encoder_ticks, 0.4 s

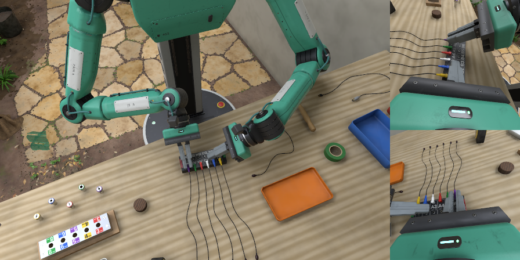R joints 16 29 -56 126 -20 -85 -115, 501 -121 44, 81 -6 -58, -8 -100 0, 6. L joints 31 27 -52 102 -98 58 -51, 491 -38 35, -5 -84 -55, -100 8 -2, 0. Torso joints 648. Camera 890 -167 865, -52 11 -85, 28 96 -5
2229,2383,1409,3486,1825,1075,735,6,2397,2358,1457,3210,928,2708,1464,0,648

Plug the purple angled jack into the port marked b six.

2238,2380,1412,3507,1830,1053,724,0,2398,2354,1445,3198,912,2713,1470,0,647
